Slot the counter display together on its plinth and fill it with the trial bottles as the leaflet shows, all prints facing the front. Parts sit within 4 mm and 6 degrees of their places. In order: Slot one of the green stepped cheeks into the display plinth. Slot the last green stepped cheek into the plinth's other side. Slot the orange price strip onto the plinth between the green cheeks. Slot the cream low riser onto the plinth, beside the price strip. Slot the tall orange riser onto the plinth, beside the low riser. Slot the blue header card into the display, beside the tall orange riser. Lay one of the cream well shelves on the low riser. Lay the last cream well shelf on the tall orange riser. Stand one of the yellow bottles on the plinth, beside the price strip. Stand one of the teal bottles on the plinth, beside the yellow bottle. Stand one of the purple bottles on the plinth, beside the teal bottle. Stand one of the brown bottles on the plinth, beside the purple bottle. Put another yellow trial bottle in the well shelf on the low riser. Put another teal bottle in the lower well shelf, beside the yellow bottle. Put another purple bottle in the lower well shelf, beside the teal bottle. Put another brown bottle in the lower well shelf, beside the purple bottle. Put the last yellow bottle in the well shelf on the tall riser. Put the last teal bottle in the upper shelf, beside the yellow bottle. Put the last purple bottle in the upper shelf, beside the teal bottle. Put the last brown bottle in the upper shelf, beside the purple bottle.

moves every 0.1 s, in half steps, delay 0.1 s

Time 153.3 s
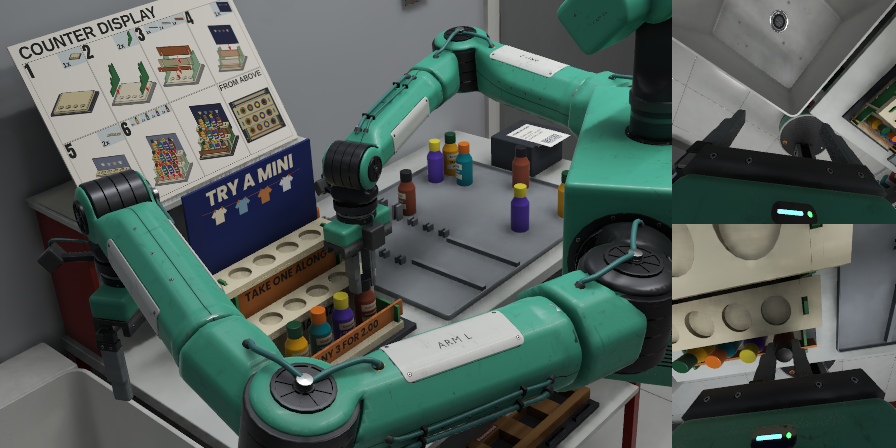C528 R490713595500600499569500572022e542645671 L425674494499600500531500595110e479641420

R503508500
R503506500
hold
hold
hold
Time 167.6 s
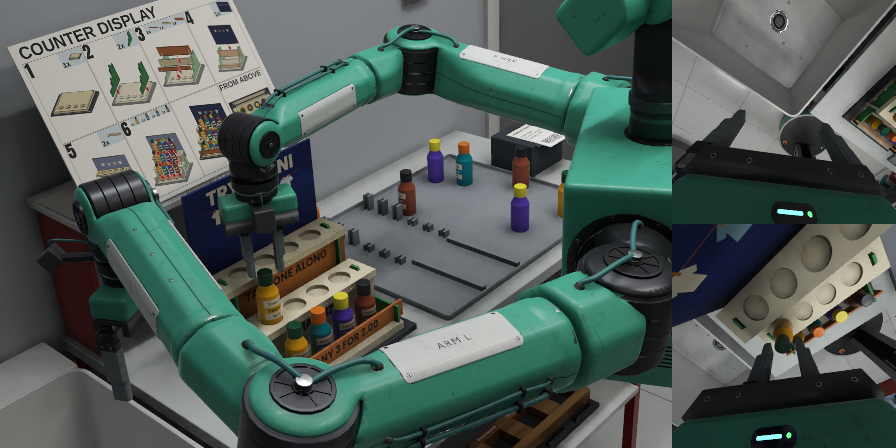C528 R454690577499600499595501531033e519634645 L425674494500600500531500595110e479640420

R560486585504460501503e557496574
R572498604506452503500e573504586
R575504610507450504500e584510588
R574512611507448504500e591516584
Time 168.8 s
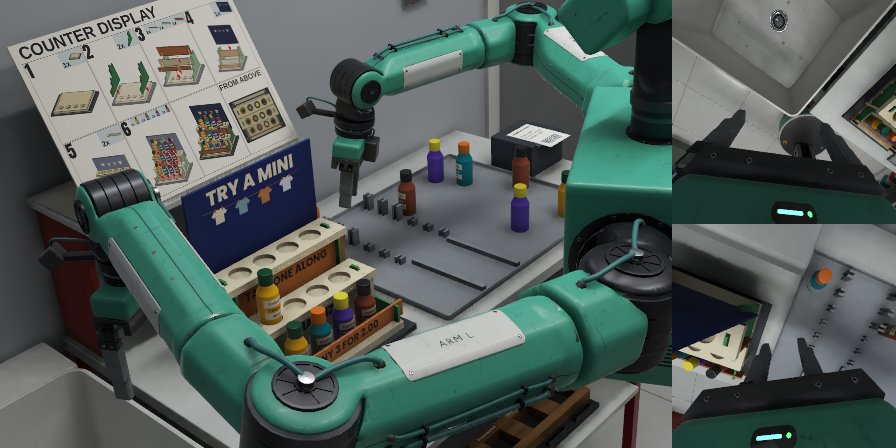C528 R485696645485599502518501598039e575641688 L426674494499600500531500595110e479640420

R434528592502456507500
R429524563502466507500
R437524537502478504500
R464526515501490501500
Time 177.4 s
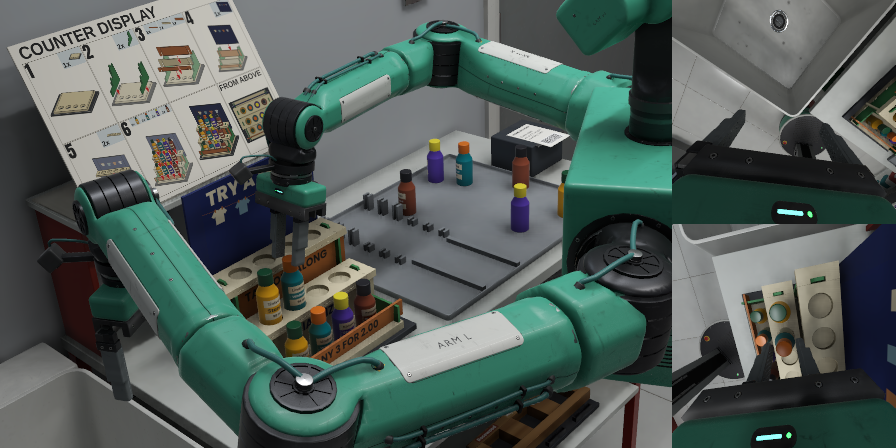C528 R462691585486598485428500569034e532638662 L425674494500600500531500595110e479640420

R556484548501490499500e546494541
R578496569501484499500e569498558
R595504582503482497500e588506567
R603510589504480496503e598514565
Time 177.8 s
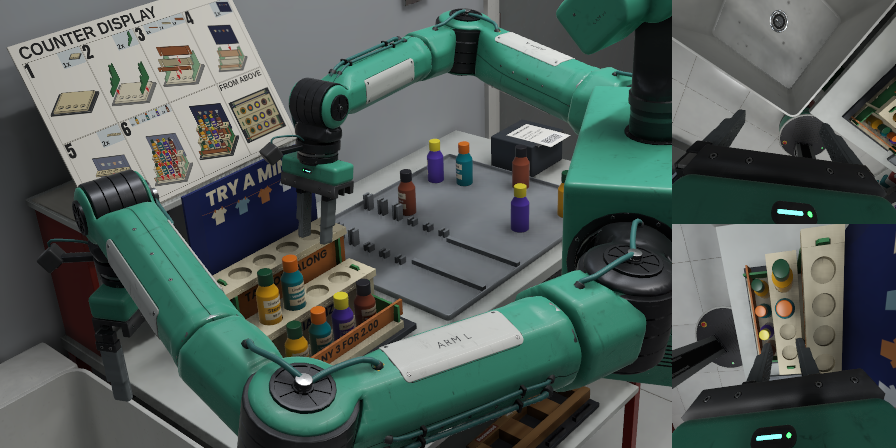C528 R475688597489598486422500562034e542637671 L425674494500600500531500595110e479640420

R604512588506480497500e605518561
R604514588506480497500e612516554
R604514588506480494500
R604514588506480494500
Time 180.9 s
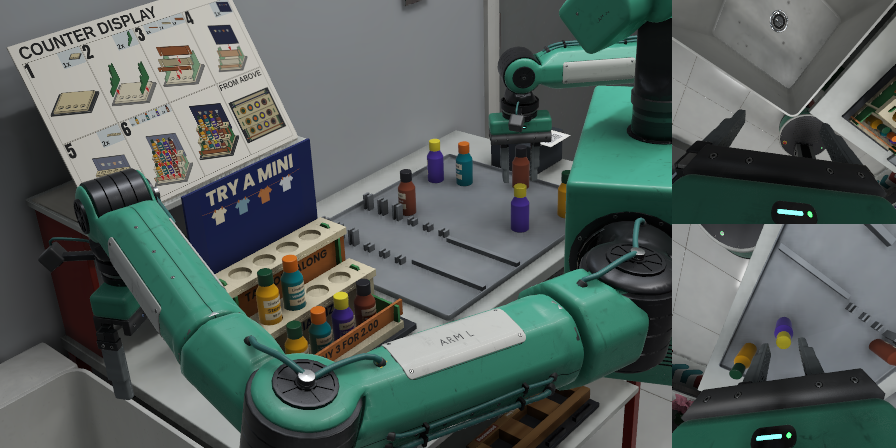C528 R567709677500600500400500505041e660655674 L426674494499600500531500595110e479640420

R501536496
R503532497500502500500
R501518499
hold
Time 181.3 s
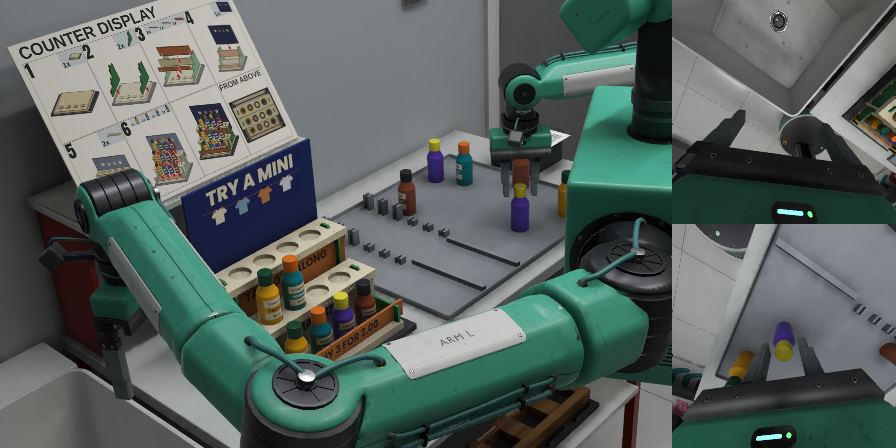C528 R567717677500600500400500507041e660653674 L426674494499600500531500595110e479640420

hold
R501498499500500500460
hold
hold
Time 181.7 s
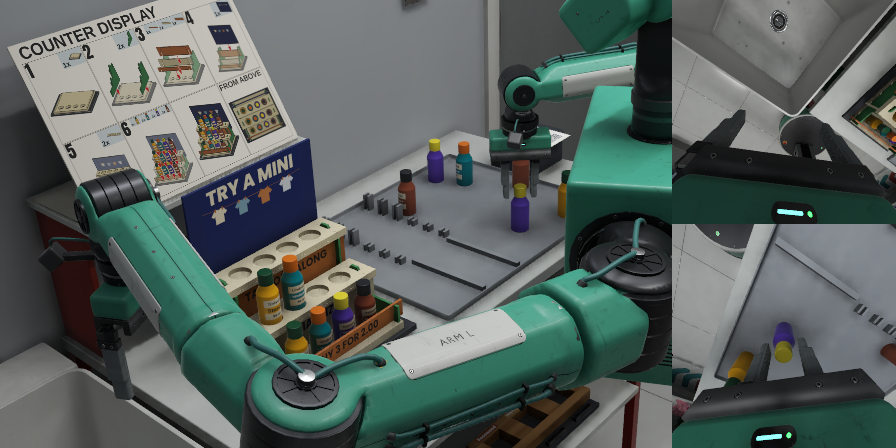C528 R567717677501600500400500507029e660653674 L426674494499600500531500595110e479640420

hold
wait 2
R501480499
R500462497e499506501
R498454493500504500500e494508503
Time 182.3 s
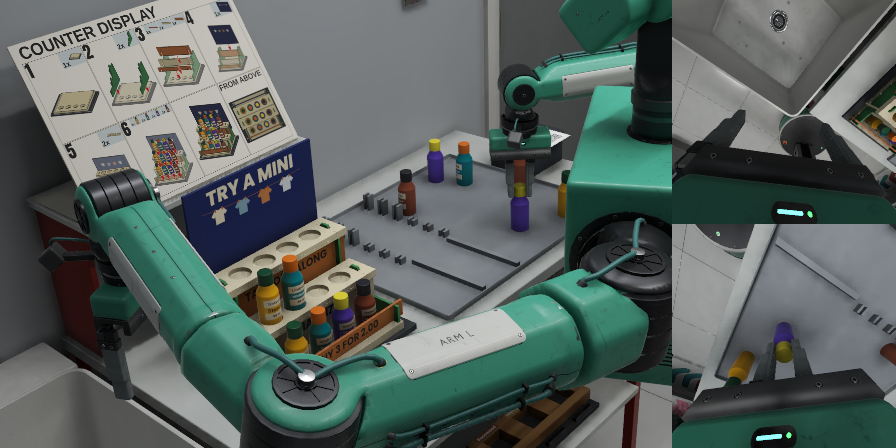C528 R567715677500600500400500507022e660653674 L426674494499600500531500595110e479640420

R490454488501508501500e483506509
R468460470500522500500
R445466450500538500500
R423468433500552500500
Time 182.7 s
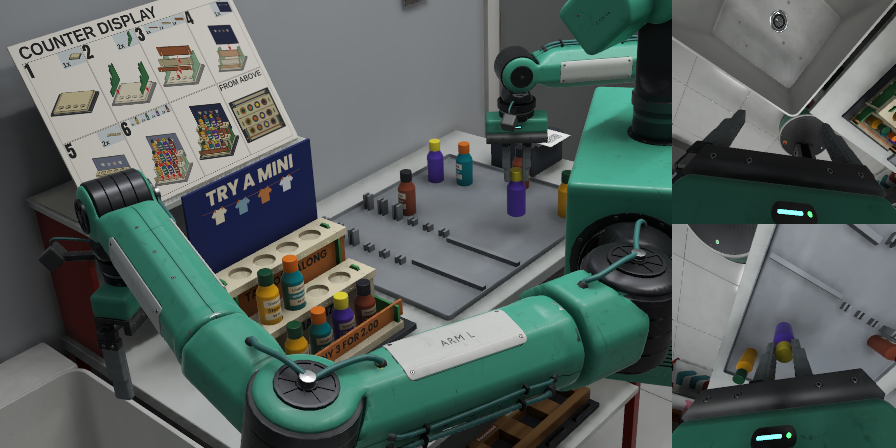C528 R564706673500600501401500516022e656654676 L426674494499600500531500595110e479641420

R412470422500560500500
R406472416499564501500
R404474415499566501500
R406474416499566501500e351472532 Le500500500
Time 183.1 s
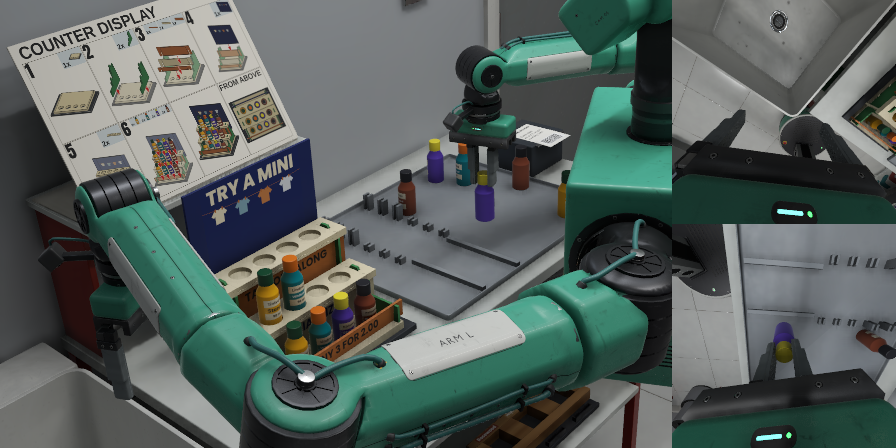C528 R545700658500600501417500555022e633651687 L425674494499600500531500595110e478641420

R405474418499566501500e351464518
R406474416499566501500e349470505
R406476416500568500500e348472494
R406476416499566501500e355468481
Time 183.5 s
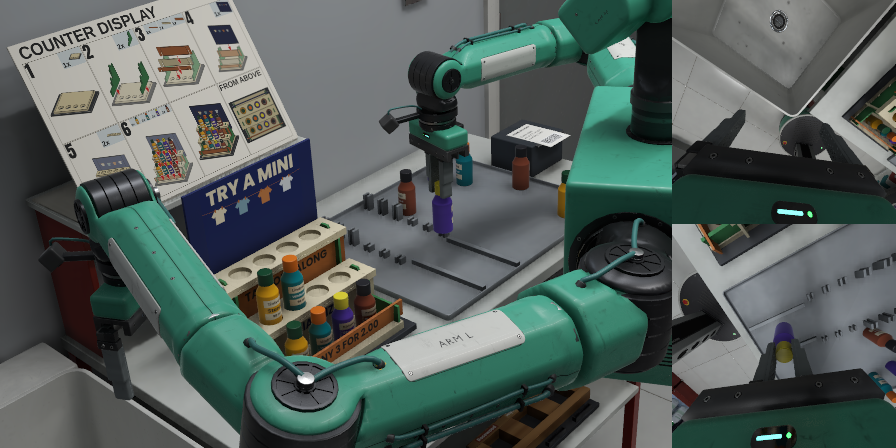C528 R524695640500600500453500588022e601644692 L426674494499600500531500595110e479641420

R405476418500566503500
R405476418499566501500
R405478418499568501500
R406482416499568501500
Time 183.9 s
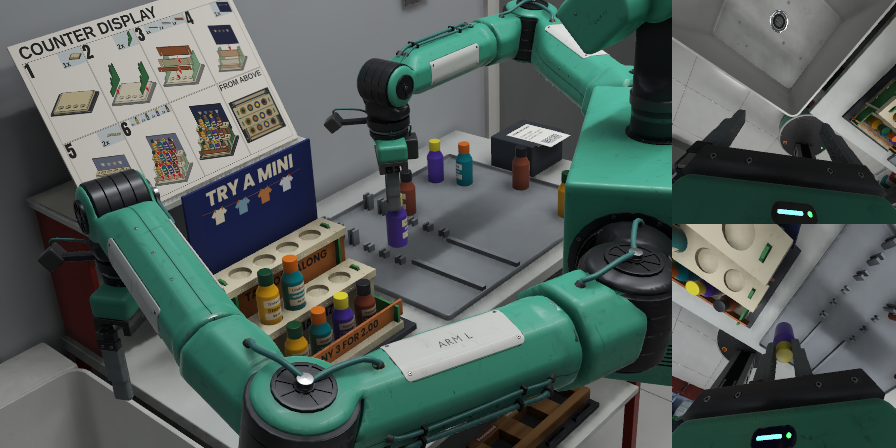C528 R503690622500600500501500600022e570638686 L426674494499600500531500595110e479641420

R406484416500566503500e385476435
R409488422501562501500e396478432
R418492430499558501500e411484432
R434502445499548501500
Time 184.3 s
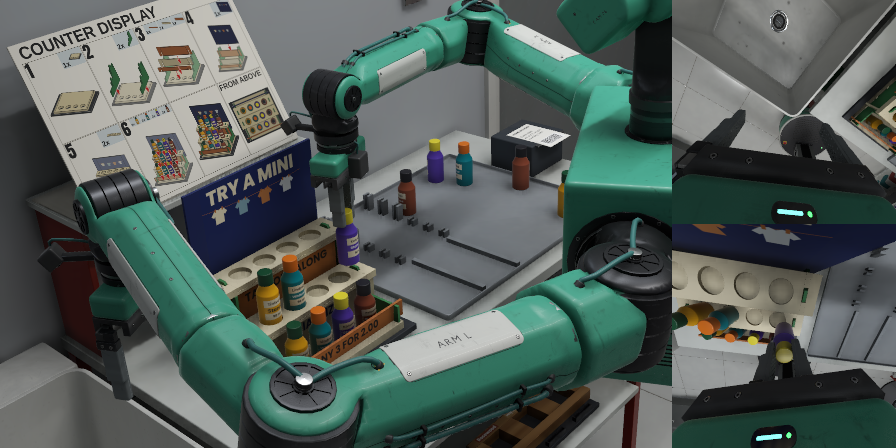C528 R482687604500600500548500588022e545633672 L425674494499600500531500595110e479641420

R454510464500532503500
R478522485500516503500
R496526499499506501500
R503518503
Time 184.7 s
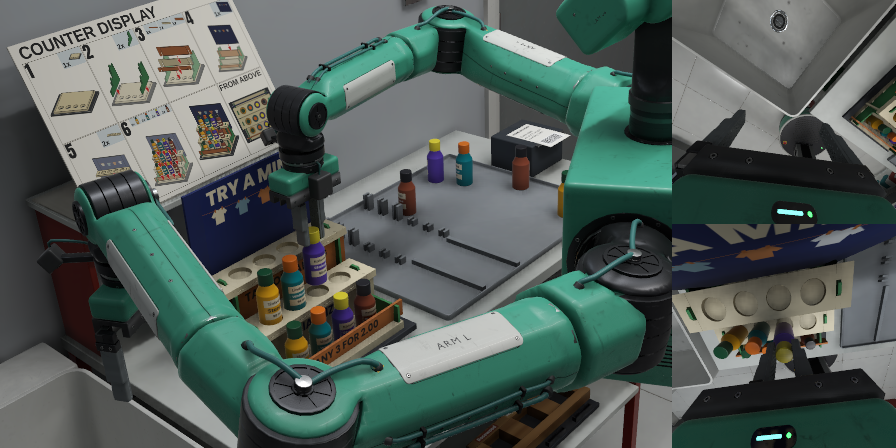C528 R471689595500600500569500573022e534633663 L425674494500600500531500595110e479641420

hold
hold
hold
hold
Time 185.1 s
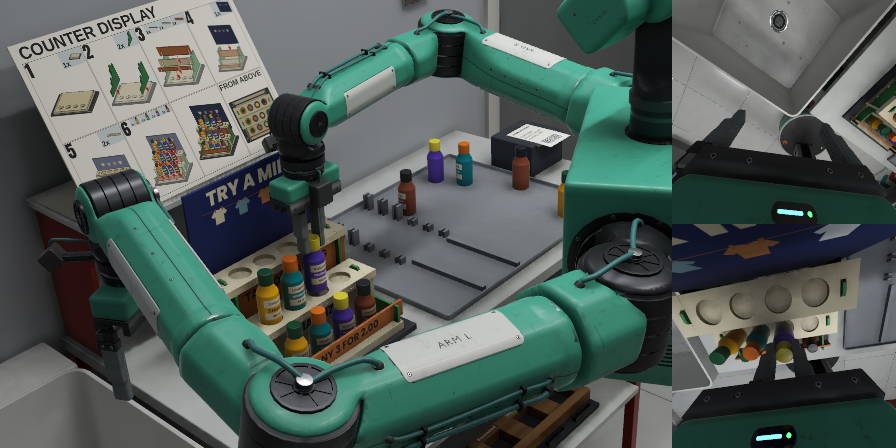C528 R471692595499600499569501572022e534634663 L426674494499600500531500595110e479641420

R503498503
R504498504
hold
hold
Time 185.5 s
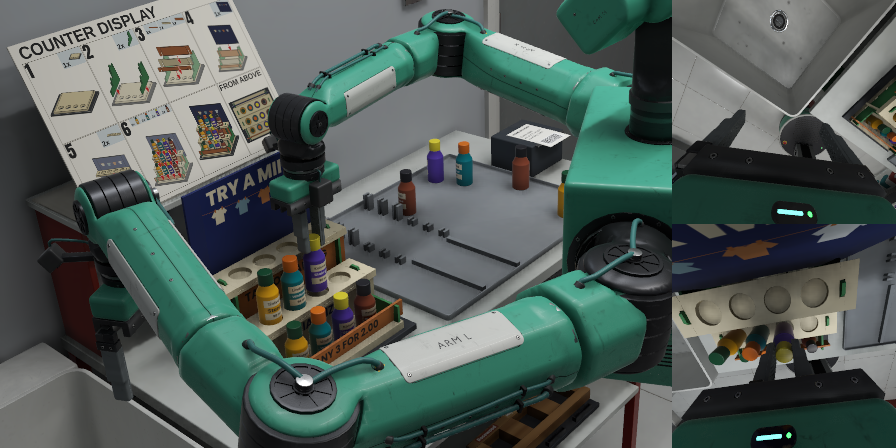C528 R471692595500600499569501572022e534634664 L425674494499600500531500595110e479641420

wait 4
R503502503
R502506504501498499500
R500512503
R501514501
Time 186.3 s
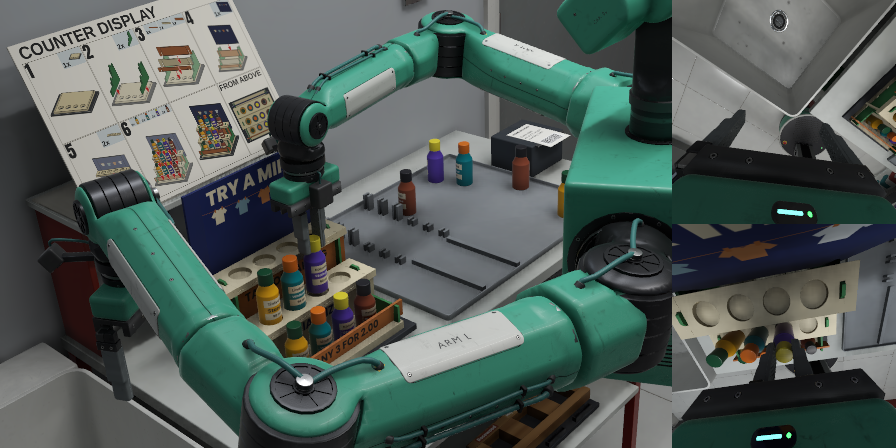C528 R471693596500600500569500573022e534635664 L426674494499600500531500595110e479641420

R503512500
R503508500
R503504500
hold
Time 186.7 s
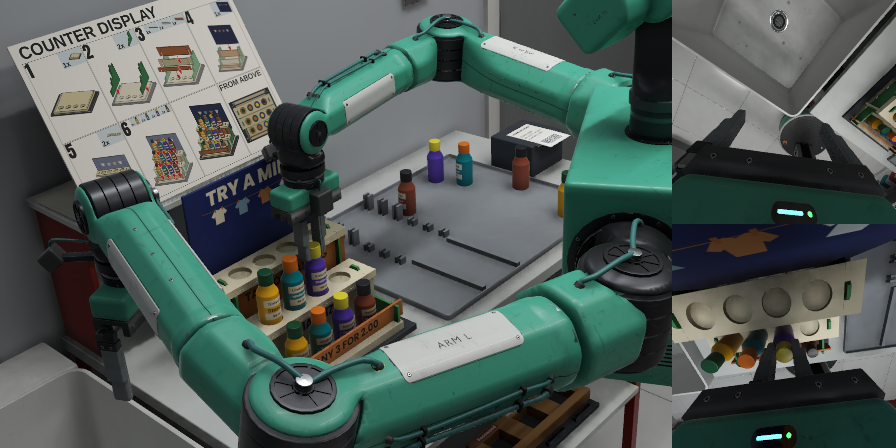C528 R471696596500600500569500573022e534636664 L426674494499600500531500595110e479641420

hold
R503500500500500500511
hold
hold
hold
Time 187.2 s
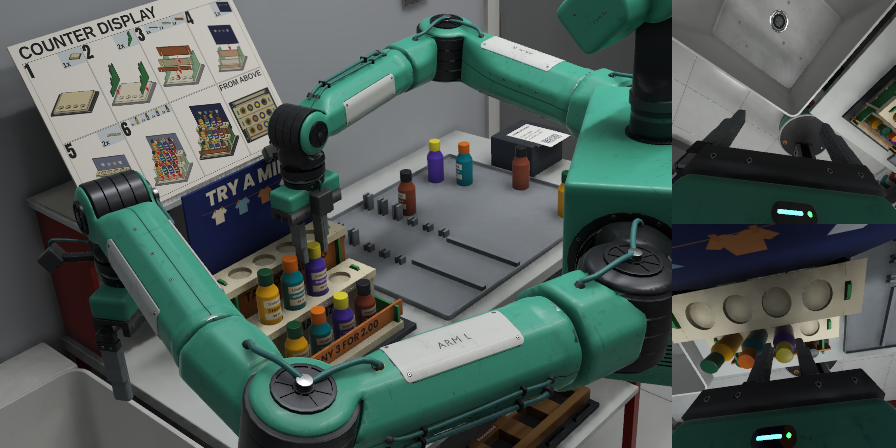C528 R471696595500600500569499573033e534636663 L425674494500600500531500595110e479641420

R503498503
hold
hold
hold
R503480500
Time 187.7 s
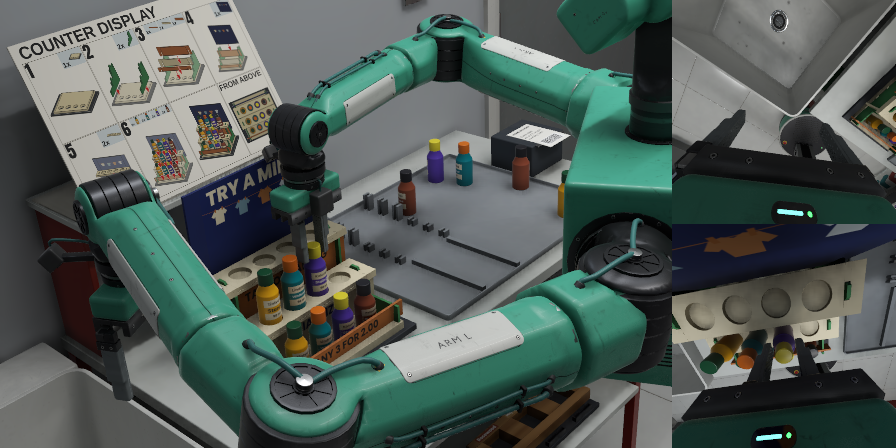C528 R471696596500600500569500573033e534636664 L426674494499600500531500595110e479641420

R504458501
R510438510500496500500e510466501
R520428525500490500500
R542436551500476500500
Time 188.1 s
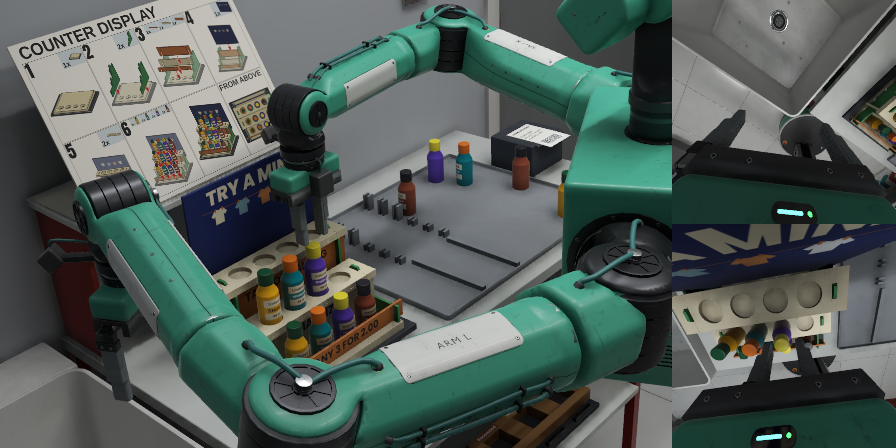C528 R472686597500600500567500574033e535632664 L425674494500600500531500595110e479641420

R564456578500464500500
R577480596500458500500
R585496603500454500503e604520568
R586506604499452499500e610522561
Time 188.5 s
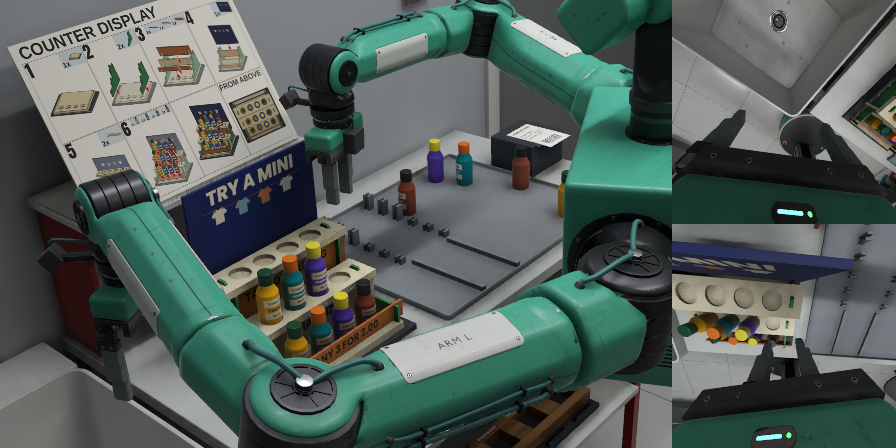C528 R486679614499600500545500589035e550631675 L426674494499600500531500595110e479641420

R586510604500452497500e616528555
R586514601501454499500e617530545
R586516601501454499500
R586516601500452500500
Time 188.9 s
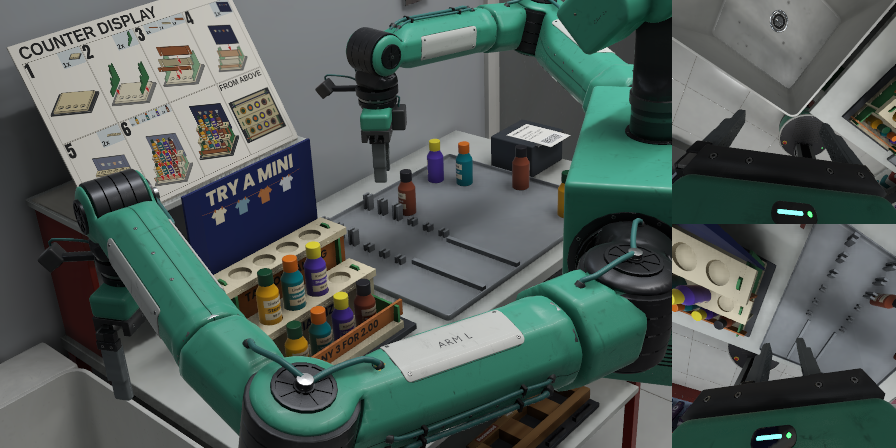C528 R504681636500600500511500599036e577636688 L426674494499600500531500595110e479641420

R585516600500452500503
R583516601501454499500
R582516600501454499503
R583516598501454499500
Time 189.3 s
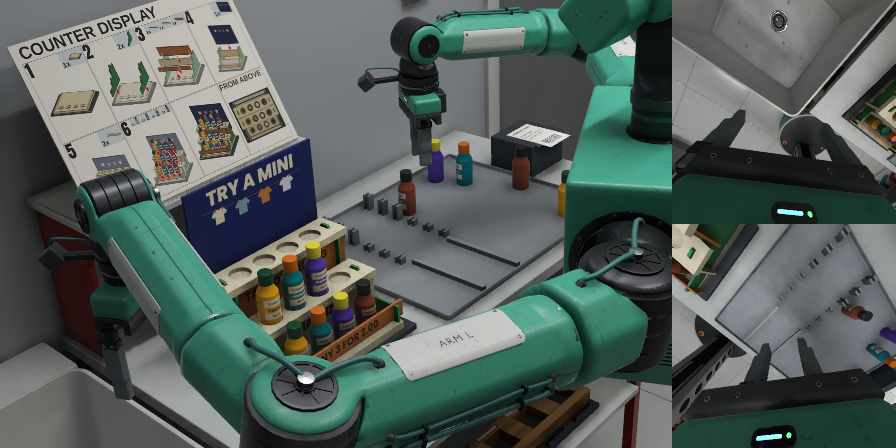C528 R522685658500600500475500597041e604644692 L426674494499600500531500595110e479641420

R585516600501452499500
R585516600500452500500
R583516598501454501500
R583518598503454500500e581518472
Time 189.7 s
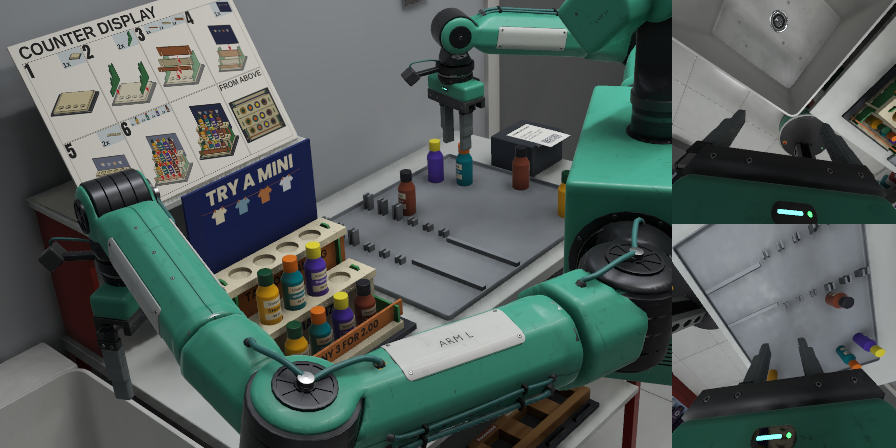C528 R540689680500600499443500582041e629649688 L426674494499600500531500595110e479641420

R583518598501452499500e569520471
R580518598501452499500e559518473
R580520598501454499500e549516475
R580526596501454499500
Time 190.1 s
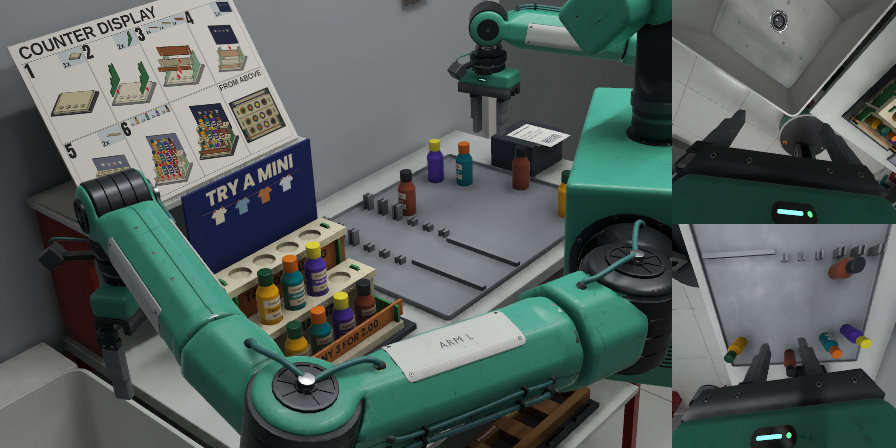C528 R558693702500600500418500557041e646653682 L426674494499600500531500595110e478641420

R577532593503456500500
R563542576503464500500
R545550554500474500500
R523546528500486500500
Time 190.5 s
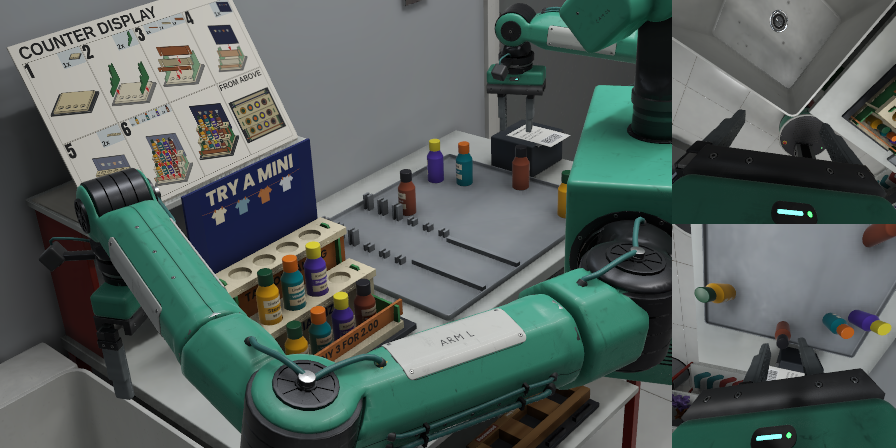C528 R573702720500600500405500530041e655655677 L426674494499600500531500595110e478641420

R509538508503494500500
R501520499
hold
hold
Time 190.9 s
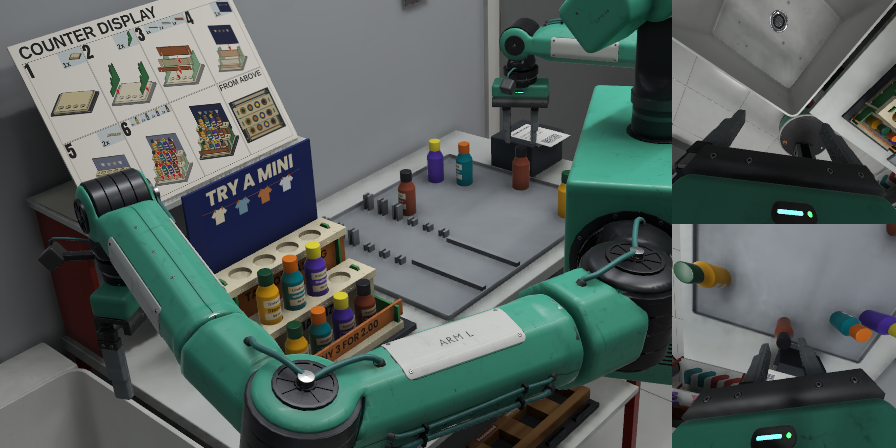C528 R575709723500600500403500526041e656654676 L426674494499600500531500595110e478641420

hold
hold
R500496497
R498496496
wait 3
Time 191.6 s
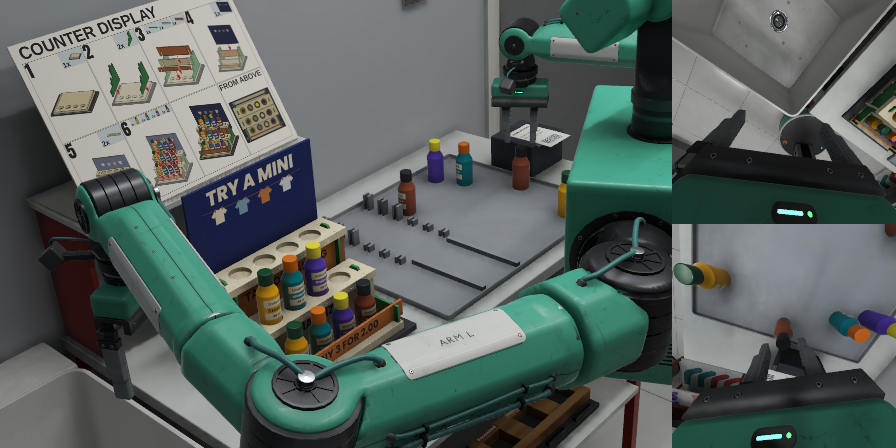C528 R575709723500600501403500526041e656654676 L426674494499600500531500595110e478641420

R501514496e494506503
R501530496e500504500
R503534497e494502503
R503530497
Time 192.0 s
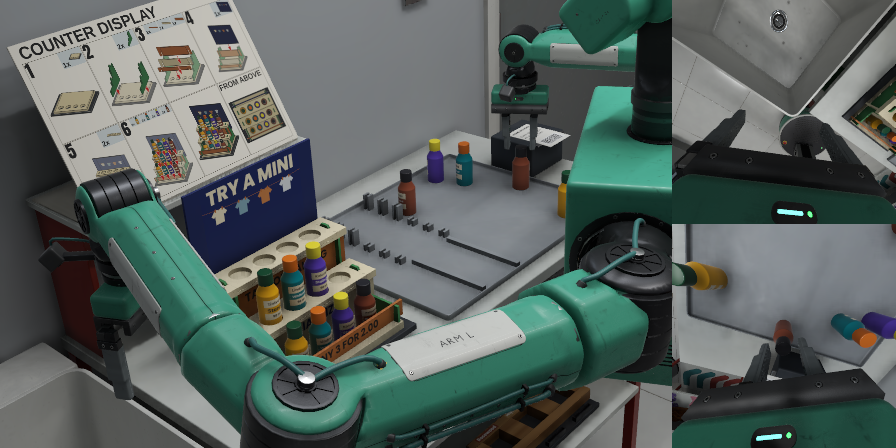C528 R575713722500600501403500526041e656655676 L426674494499600500531500595110e478641420

R500518497
hold
hold
R503496497500500500460
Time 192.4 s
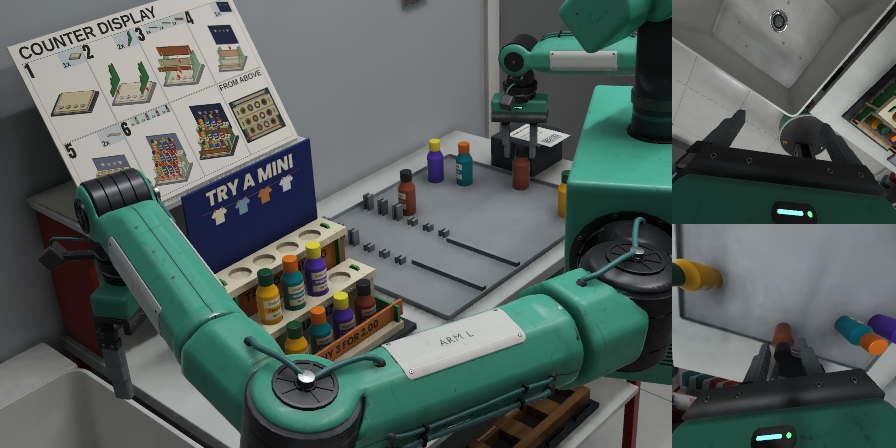C528 R575717722500600501403500526041e656655677 L426674494499600500531500595110e478641420

hold
hold
hold
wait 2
R501478499
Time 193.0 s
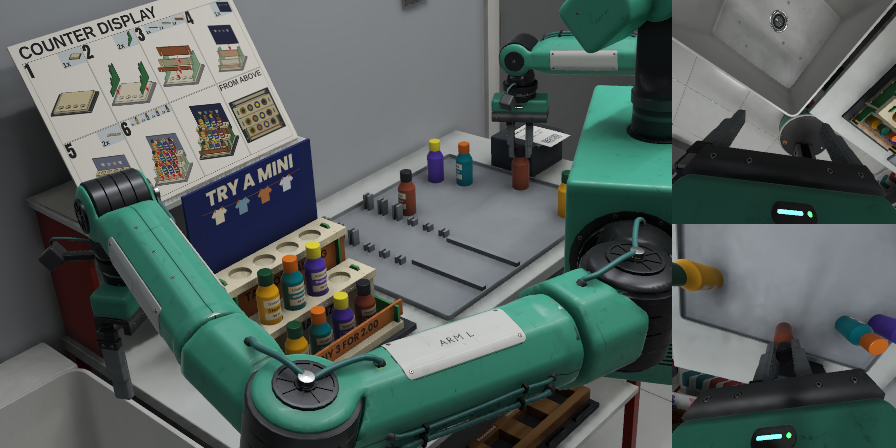C528 R575717722500600501403500526022e656655676 L426674494499600500531500595110e478641420

R500460497
R496452490500504500500
R487454479500510500500
R466460454500522500500
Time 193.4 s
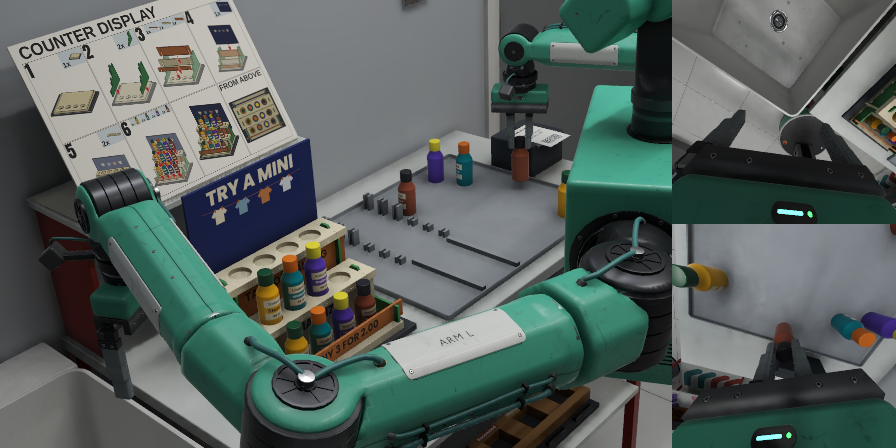C528 R575710722500600500404500527022e656655676 L426674494499600500531500595110e478641420

R449468429500534500500e480504512
R433474408500544500500
R422474396500550500500
R419476390499554501500
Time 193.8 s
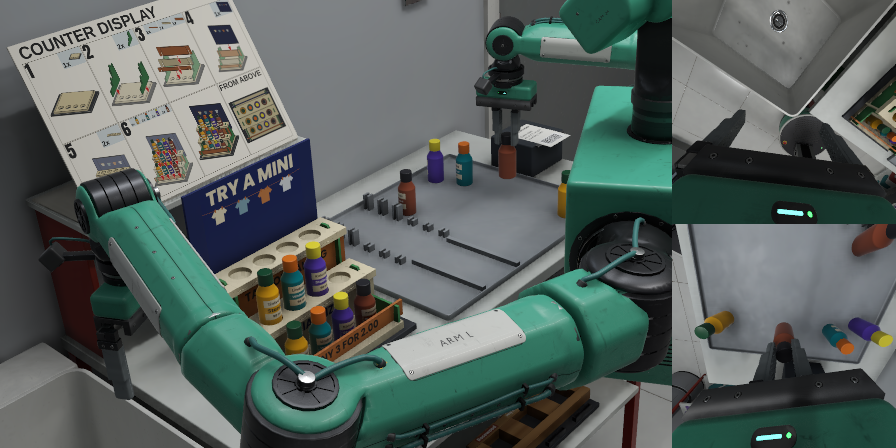C528 R564704708500600501413500549022e652655679 L426674494499600500531500595110e478641420

R419478390499554501500
R418480392499554501500
R417480390497554500500
R418480392497554500500
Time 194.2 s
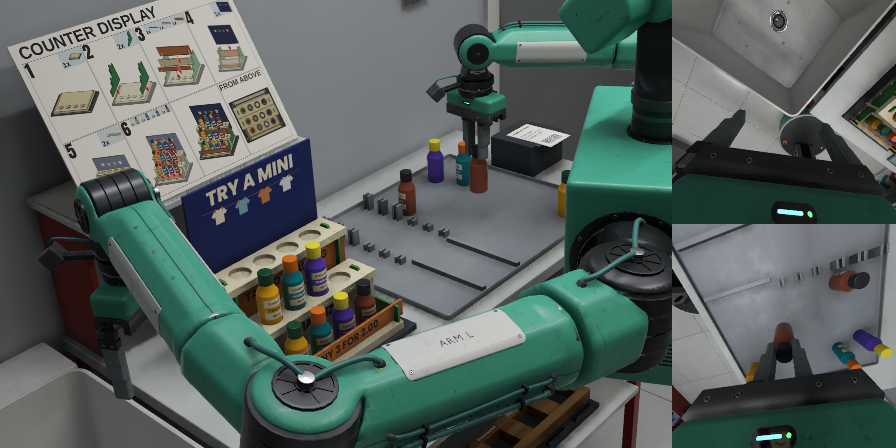C528 R546699685500600501439499580022e639652685 L426674494499600500531500595110e478641420

R418480392499554501500
R418478392499554501500e382474520
R419480393500554500500e372466513
R419480393500554500500
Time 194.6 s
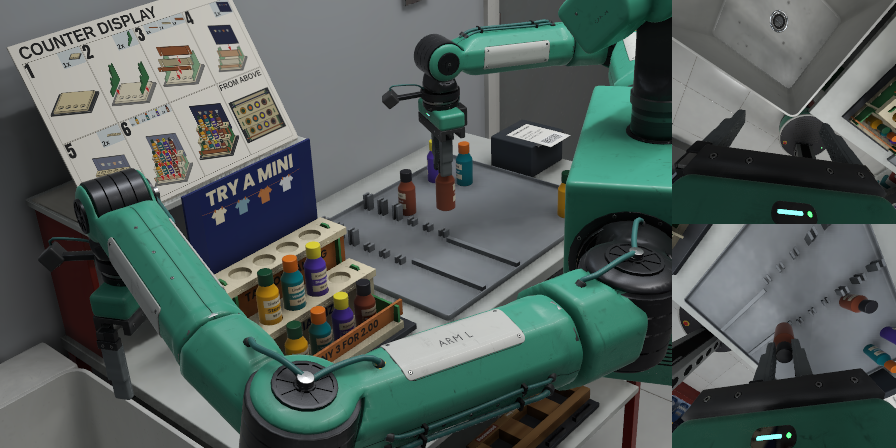C528 R528695662500600500476500597022e616647691 L426674494499600500531500595110e478641420

R418480392499554501500
R418480392499554501500
R419482393499554501500e365468474
R419480393499554501500e366464461
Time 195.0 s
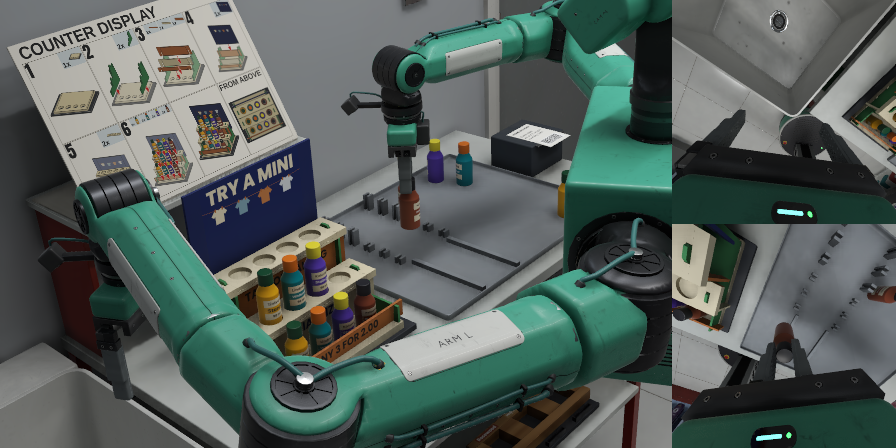C528 R509691639500600500516500599022e586641690 L426674494499600500531500595110e479641420

R418480395499554501500
R417484399499554501500
R420488410499550501500
R433494428499540501500
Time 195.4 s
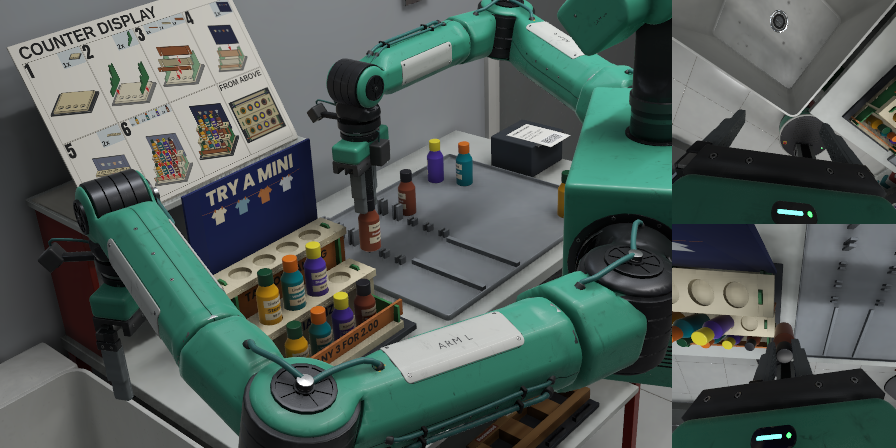C528 R491688616500600500554500584022e558634680 L425674494499600500531500595110e479641420

R449504449499530501500e435494458
R473518477499516501500e465498475
R493528496e487512493
R503520503
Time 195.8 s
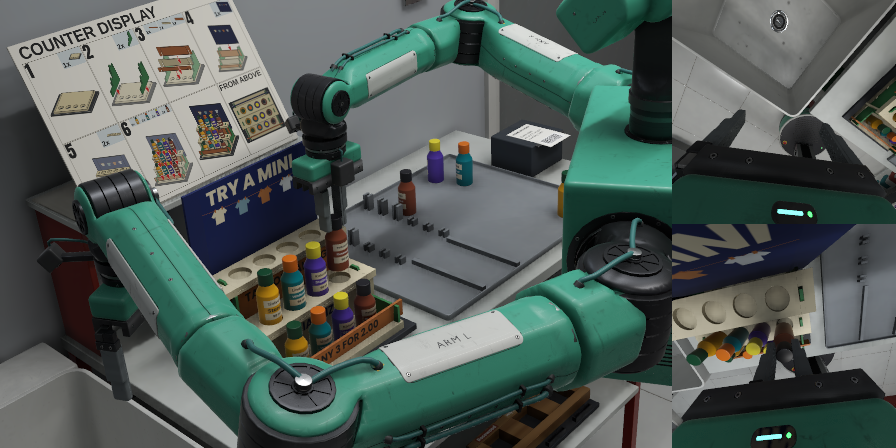C528 R480689604500600499572500570022e544632671 L425674494499600500531500595110e479641420

hold
hold
hold
hold
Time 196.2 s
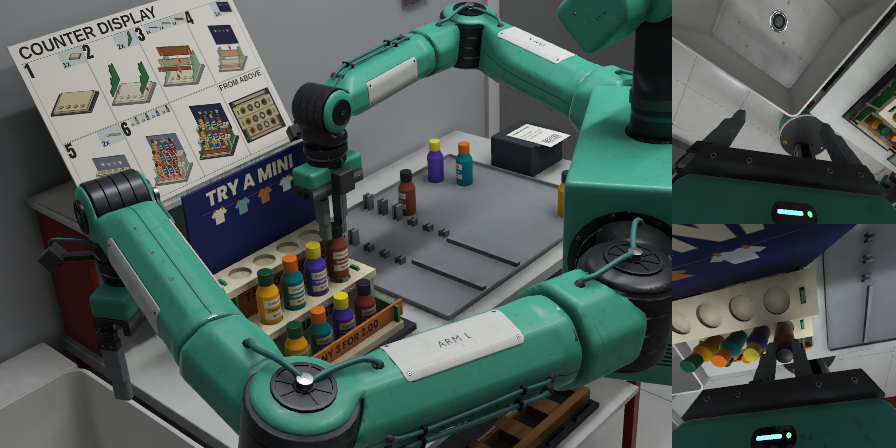C528 R480692604500600499572501570022e544634672 L426674494499600500531500595110e479641420

hold
R503498503500502500500
R504498504
hold
hold
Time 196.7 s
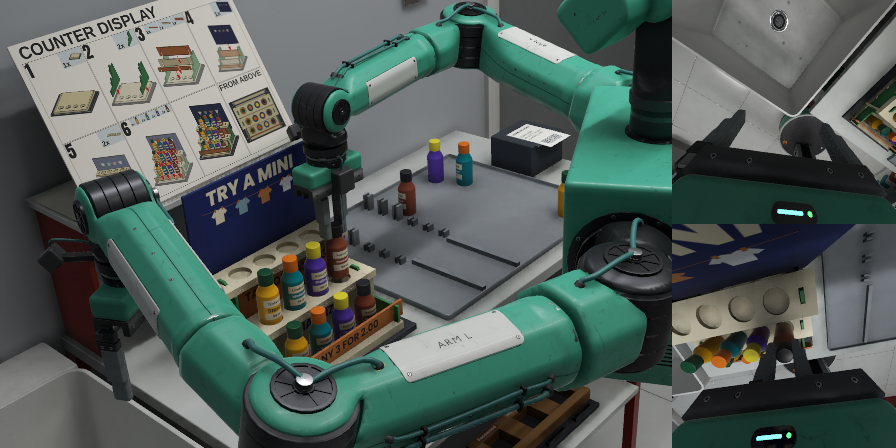C528 R480692605500600499572501569022e544634672 L425674494499600500531500595110e479641420

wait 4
R503502500503500500500
R501508501
R501512501
R503512500
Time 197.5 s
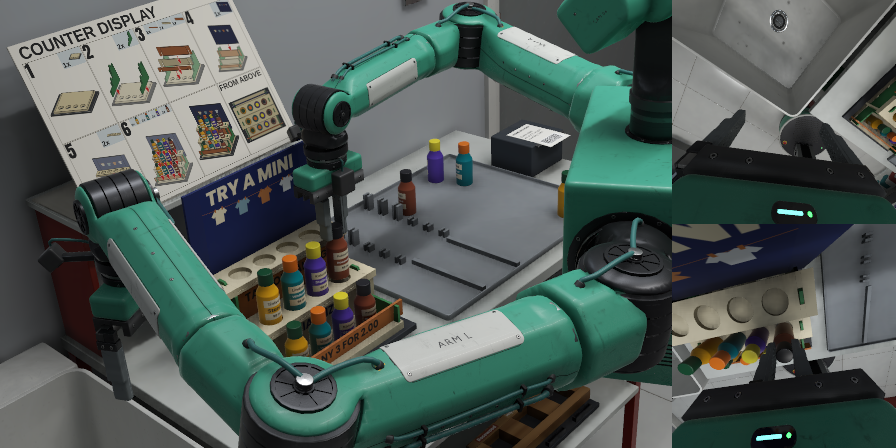C528 R480693605500600500572500569022e544634672 L426674494499600500531500595110e479641420

R503512500
R503510500
hold
R503500500
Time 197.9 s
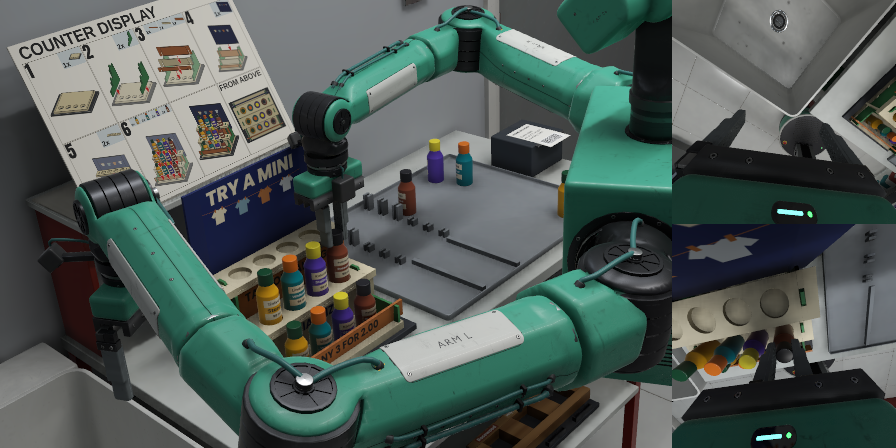C528 R480696605500600500572500569022e544636672 L426674494499600500531500595110e479641420

hold
hold
R503500500500500500512
hold
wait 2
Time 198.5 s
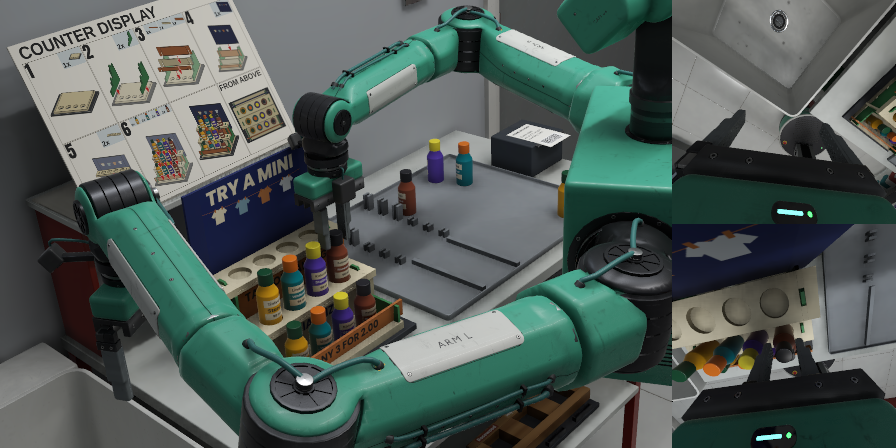C528 R480696605500600501572500569034e544636672 L426674494499600500531500595110e479641420

hold
hold
R501480501
R503460503
R517448511500494500500
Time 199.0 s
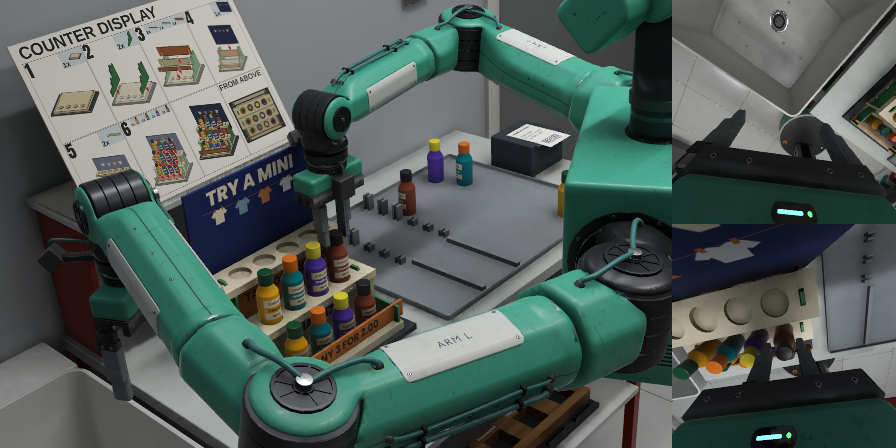C528 R480693605500600500572500569034e544635672 L425674494500600500531500595110e479641420

R535448525500486500500
R563462546500472500500e562488537
R588482564500462500500e588504550
R602496575500456500500e609516557
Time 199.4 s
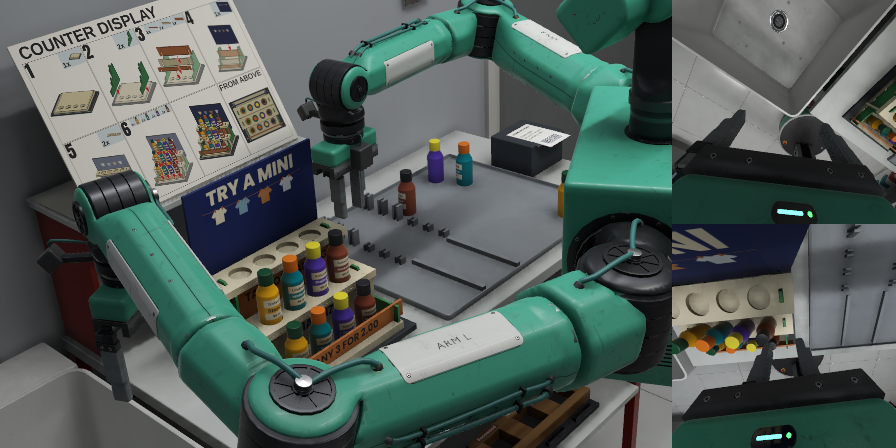C528 R489684612500600501561500579034e552632677 L425674494500600500531500595110e479641420

R608506581500452500503e623524553
R610510582500452497500
R610514579500452497500
R608514578500452500500
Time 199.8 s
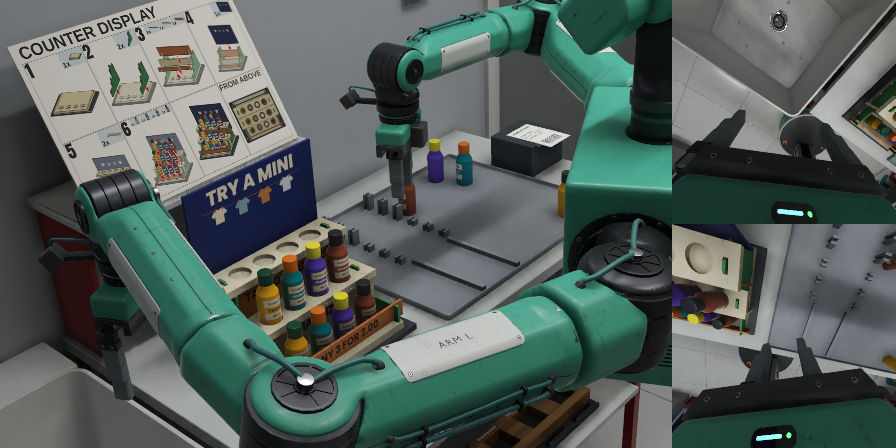C528 R512686629500600500530500595037e579636688 L426674494499600500531500595110e479641420

R610516579500452500500
R610518579501452499500
R610518579501452499504
R608516578501452499500
